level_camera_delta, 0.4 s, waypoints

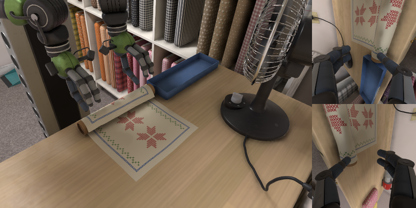R -163 390 448, 52 67 -53, 47 -74 -47, 62, tips 0 -40 145, 12 39 147, -12 39 147. L -29 389 584, 53 67 -52, -47 74 47, 62, tips 0 40 145, 12 -39 147, -12 -39 146. Base. Camera 482, 3 65 76, 100 -4 0

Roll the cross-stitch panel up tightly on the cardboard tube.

R506489495474500474501t500500501i500501500m500501500 L504489495474501474501t500500500i500500500m500500500
